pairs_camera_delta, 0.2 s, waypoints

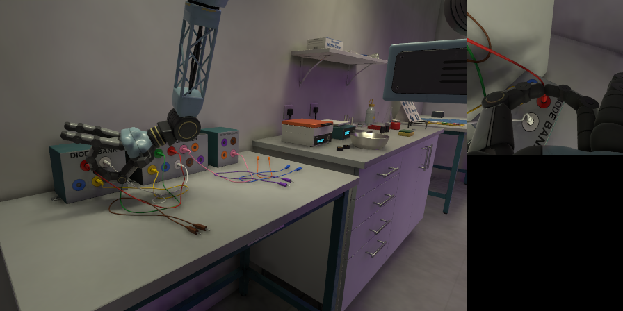R -384 39 769, -87 47 -14, -33 -77 -54, 0, tips 0 -13 158, 30 123 158, 0 7 160, -30 125 157. Camera 330, 2 -97 -24

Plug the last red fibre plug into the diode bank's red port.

position x=-2 y=+0 z=+3 thumb thumb_x=+0 thumb_y=+4 thumb_z=+0 index index_x=+0 index_y=+2 index_z=-2 middle middle_x=+0 middle_y=-4 middle_z=+0 ring ring_x=+0 ring_y=+0 ring_z=+0
